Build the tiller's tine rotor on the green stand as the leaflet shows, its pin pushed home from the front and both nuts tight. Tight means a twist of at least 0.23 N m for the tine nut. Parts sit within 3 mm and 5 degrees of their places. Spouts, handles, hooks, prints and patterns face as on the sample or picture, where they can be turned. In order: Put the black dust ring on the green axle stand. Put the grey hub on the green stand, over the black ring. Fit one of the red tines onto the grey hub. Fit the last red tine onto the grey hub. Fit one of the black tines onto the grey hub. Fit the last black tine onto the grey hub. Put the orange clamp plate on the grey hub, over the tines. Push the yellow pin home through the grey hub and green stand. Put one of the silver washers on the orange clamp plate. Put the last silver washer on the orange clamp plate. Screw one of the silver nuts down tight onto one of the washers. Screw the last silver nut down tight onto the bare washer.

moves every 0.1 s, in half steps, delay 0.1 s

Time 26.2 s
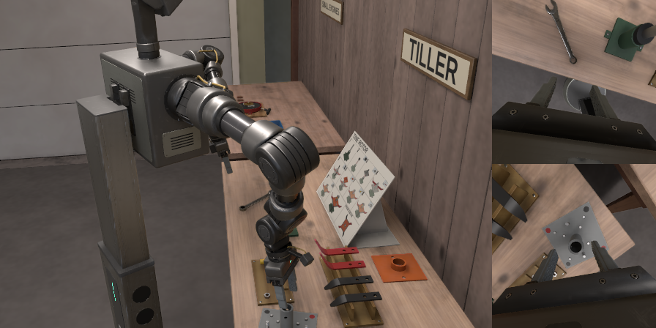C524 R520715508515599492454500411064e518596473 L479696680519598501516498401064e461602735

L494482620498494521500
L496490611497496517500
L496506591498498513500
L497524564500498508500
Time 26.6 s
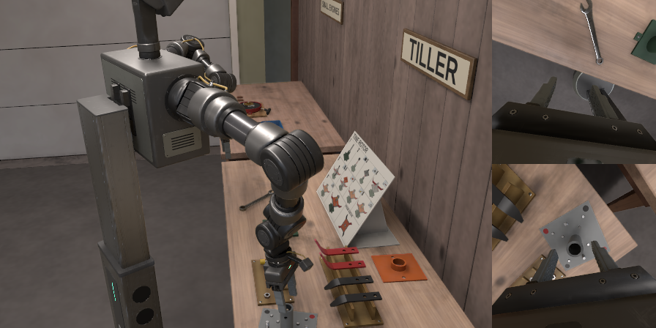C524 R520718508515599492454500411064e519597473 L477692704504600500519499402064e443594748

L499526535
L500516512
hold
hold
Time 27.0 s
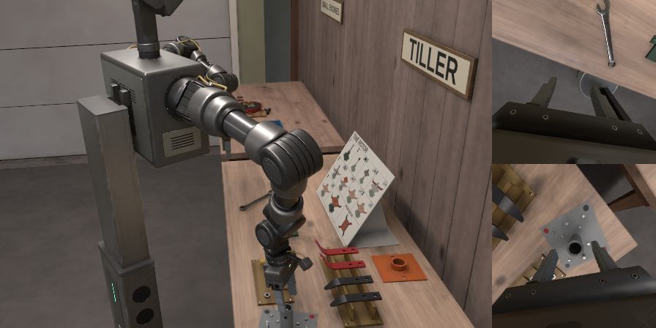C524 R520718508515599492454500411064e519597473 L477696713500600499520499402064e438596750

hold
hold
hold
R498516502
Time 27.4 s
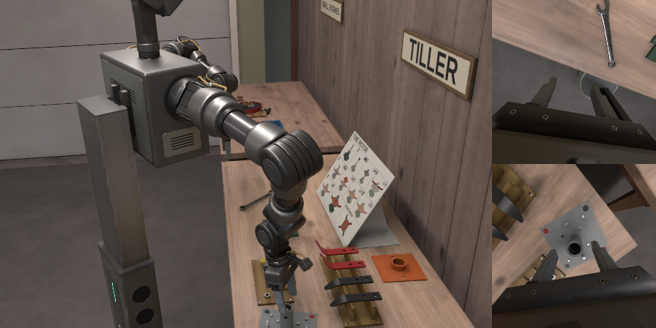C524 R520718508515599492454500411064e519597473 L477696713500600500520500402064e439596750

R496534501
R496552501
R498556500e526548527
R500550502e514546520 L500500500500500502500
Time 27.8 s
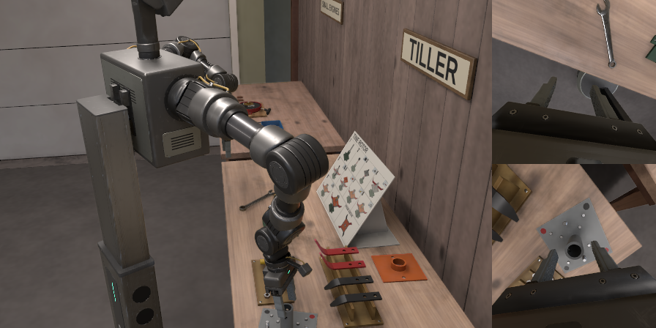C524 R520724508515599492454500411064e523601477 L477696713501600500520500402064e439596750

R498536500e506532511
R500518500e508516511
R500506500e503506504
hold
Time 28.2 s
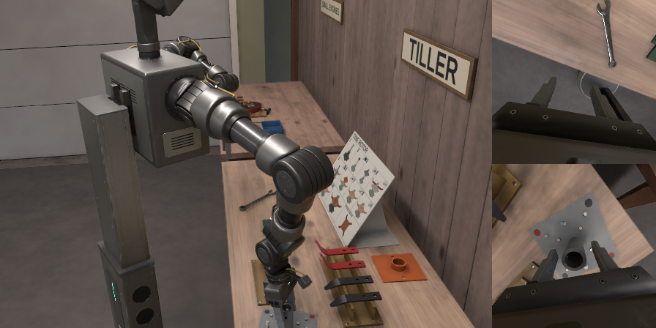C524 R520732508515599492454500411064e526608480 L477696713500600500520500402064e439596750

R498500498500500500461
hold
hold
hold
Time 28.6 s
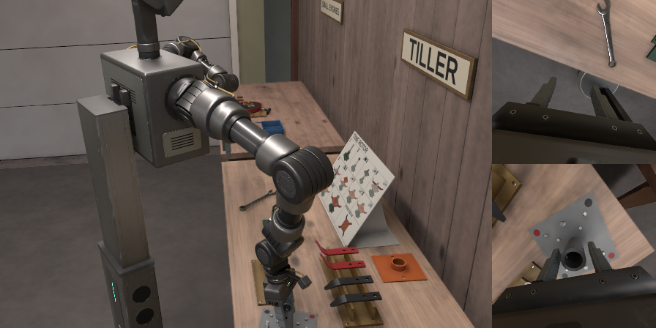C524 R520732508515599492454500411045e525608480 L477696713500600500520500402064e439596750

hold
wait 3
R500480502
R501460506
R506436521500494500500
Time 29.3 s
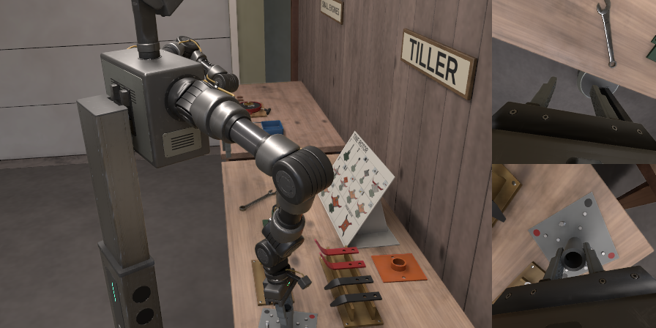C524 R520731508515599492454500411036e525608479 L477696713500600500520500402064e439596750

R506414542500488500500
R513408573500478498500
R518414596502470498500
R525430613502462500500
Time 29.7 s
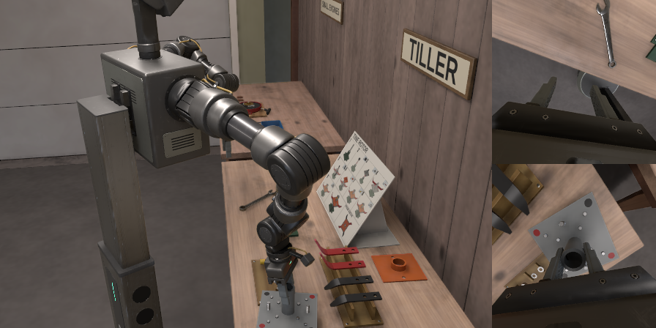C524 R522717515515599493462499408036e522600476 L477696713500600500520500402064e439596750

R528438619502456500500
R529446621502452498500e580542580
R527448621502450498500e588536600
R523448622502448500500e592518618
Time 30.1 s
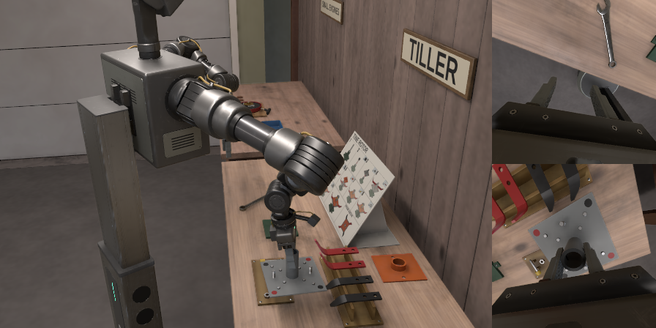C524 R527705538517599498490500400036e534606486 L477696713500600500520500402064e439596750

R517450625502446500500e592492632
R513450622502444498500e588462641
R511450622500444498500e580446649
R506450619500444500500e558440641
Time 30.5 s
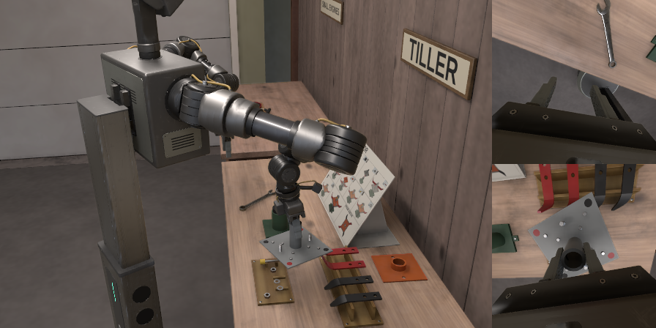C524 R532695562516599505528500404036e552606511 L477696713500600500520500402064e439596750

R500450618500444500500e543442628
R494448618502444500500
R490448619502446498500e516440619 Le502498500
R485450617502448498500e508442617
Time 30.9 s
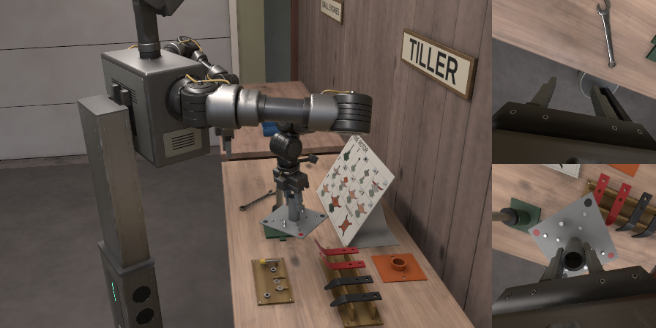C524 R533686586513599510563500422036e562595538 L477696713500600500520500402064e439596750

R484448620502450500500e498446611
R480450621502452500500e493450597
R479454619502454500500e488464592
R477464619502458500500e482476593
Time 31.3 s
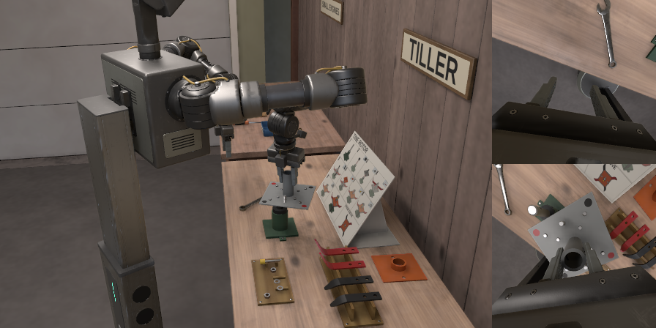C524 R530677611508599514587500450036e563585561 L477696713500600500520500402064e439596750

R477474619502464500500e479486594
R482500602502472500500e480504580
R485524579502478500500e484524560
R492538540e491536535
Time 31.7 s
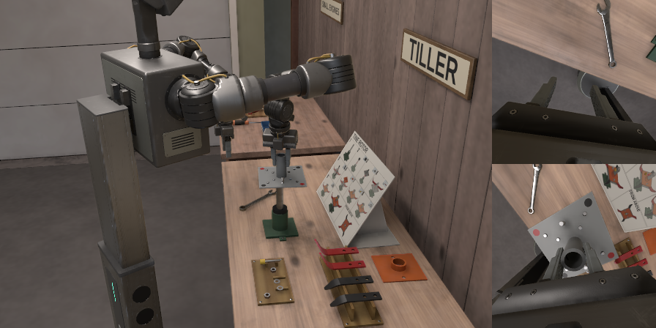C524 R526675636504599516597500477036e559585583 L477696713500600500520500402064e439596750

R499532515e497526515
R501518496e500516502
R499502494e500504500
Re500498500
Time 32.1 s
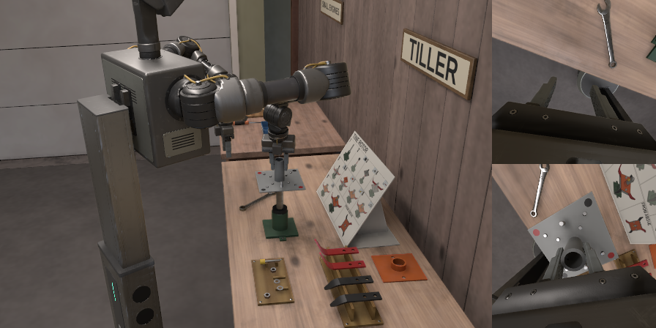C524 R526682640503599517598500480036e558589585 L477696713500600500520500402064e439596750

hold
hold
hold
hold
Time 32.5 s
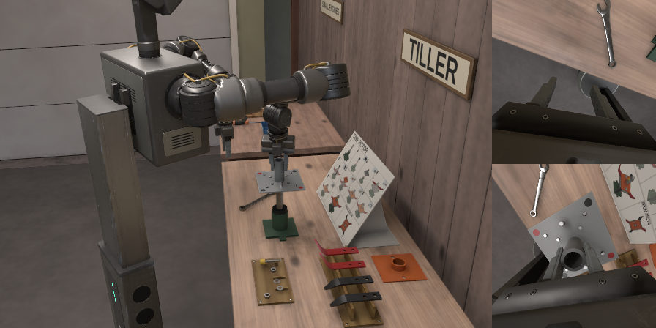C524 R526682640503599517598500479036e558589585 L477696713500600500520500402064e439596749

R499492496
R499492494
hold
R498492498
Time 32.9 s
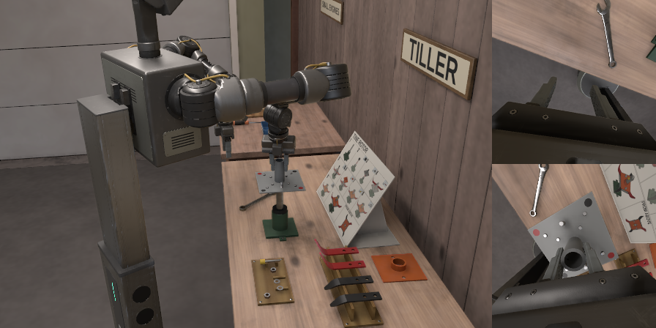C524 R526682639503598517598500479036e559589585 L477696713500600500520500402064e439596749

hold
hold
hold
R498502498
R498512498500498498500
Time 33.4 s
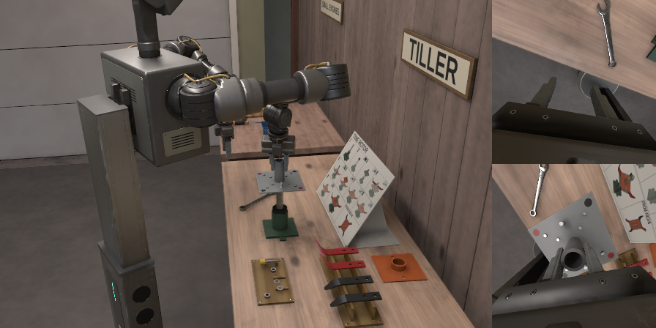C524 R526682639503599517598500479036e559589585 L477696713500600500520500402064e439596749

R498526498
R498536498e497528507 Le498500500
R498548498e497532505
R498554498
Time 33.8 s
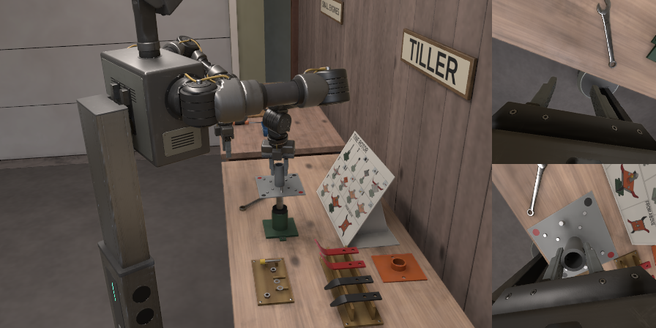C524 R526688639504599517598499480036e558594585 L477696713500600500520500402064e439596749

R500556498
R497558496
R497548496
R497538496
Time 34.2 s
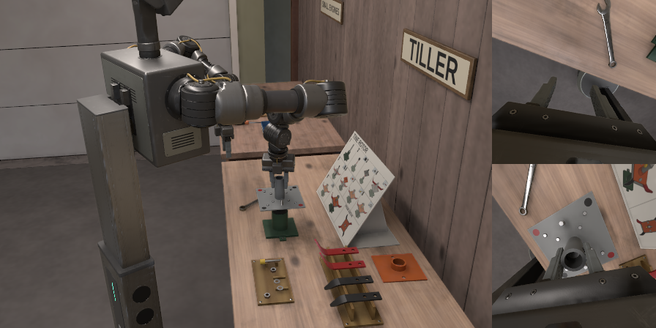C524 R526702640504598517598499480036e557606586 L477696713500600500520500402064e439596749

R499526496
R499516496
R497504496
hold
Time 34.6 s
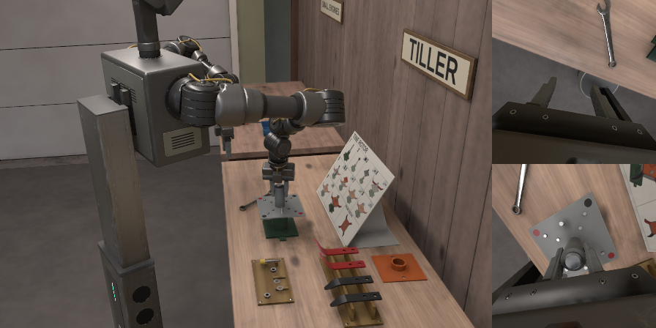C524 R526708640504598517598499480036e556610586 L477696713500600500520500402064e439596749

R497494496498500500500
hold
hold
R497500496500500500516
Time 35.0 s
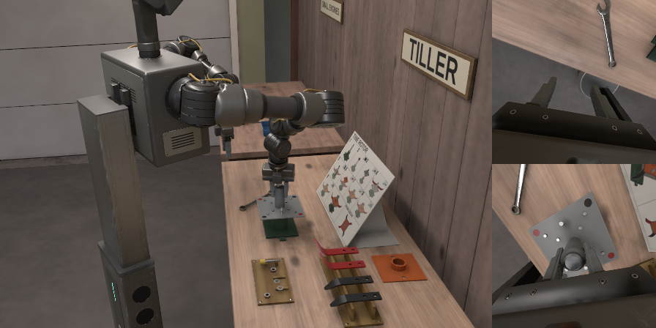C524 R526708640504599517598500480036e556610586 L477696713500600500520500402064e439596749

hold
hold
hold
R502490500
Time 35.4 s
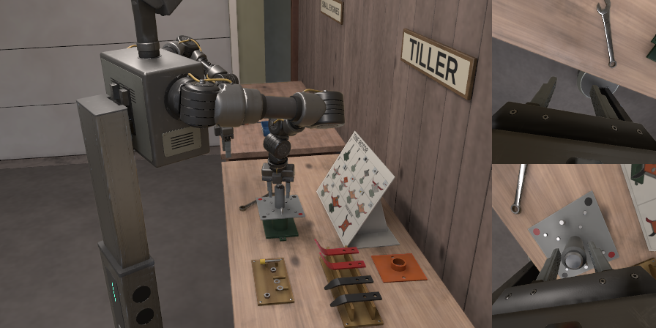C524 R525708639504599517598499480052e556610586 L477696713500600500520500402064e439596749

R500470500
R502442500
R503418493
R521418471498510500500
